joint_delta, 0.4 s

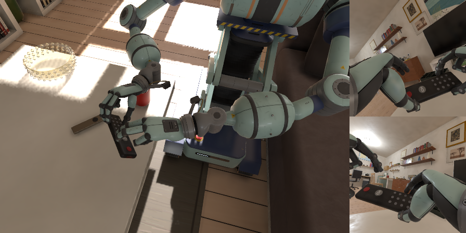R joints -12 51 -18 124 -47 -61 116, 488 -380 223, 83 -7 -55, 42 -57 70, 46, tips 15 14 124, 24 76 126, 6 76 125, -10 43 56. L joints 69 -1 -91 68 -6 -6 87, 552 -292 268, 20 -68 -71, -42 59 -69, 78, tips 15 0 124, 23 -93 126, 6 -93 125, -10 -40 66. Torso joints 70. Camera 799 -153 761, -57 -8 -82, -23 97 7

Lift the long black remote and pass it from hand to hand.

R498500501501499500502485t503526495i499487498m500488497r500499501 L491488504471496527497496t500496500i500501500m500502500r500500499
